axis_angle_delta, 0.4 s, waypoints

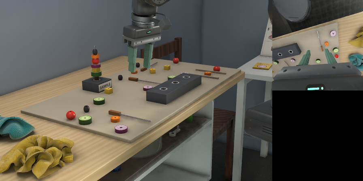R 337 404 181, 15 1 -99, -12 99 0, 51. Base. Camera -524 1080 461, 75 -58 -31, -62 -79 -3

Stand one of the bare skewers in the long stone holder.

position: 6.6 3.1 -11.0; rotation: 0.19 -0.75 0.63 17.5; gripper: 2.1
base: 0.0 0.0 0.0
